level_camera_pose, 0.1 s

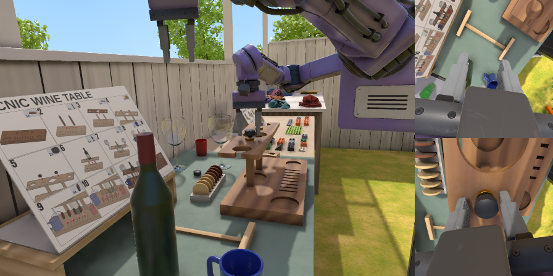R 119 183 816, 0 100 0, 100 0 -8, 44. L -58 -36 609, 0 98 21, 100 0 -2, 42. Base. Camera 1153, -1 24 97, 100 5 0
R530546454500600500600500492044 L485491402500598521600500498042 B500500500

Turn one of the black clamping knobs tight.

R530546454500600500600500492004
